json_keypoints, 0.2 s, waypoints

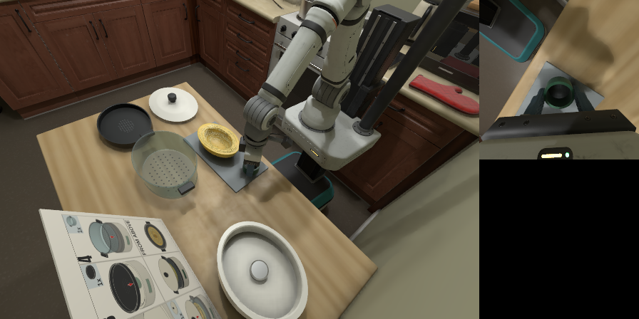R 499 83 907, 0 0 -100, 71 71 0, 54. Base. Camera 808 390 1499, -39 -47 -79, -82 57 7
{"arm": {"points": [498.9, 82.5, 1026.8, 472.8, 56.4, 906.8, 525.1, 109.0, 906.9]}, "base": [0.0, 0.0, 0.000]}

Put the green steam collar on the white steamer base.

{"arm": {"points": [499.0, 82.5, 1027.6, 476.3, 59.8, 907.6, 521.8, 105.6, 907.6]}, "base": [0.2, 0.0, 0.000]}
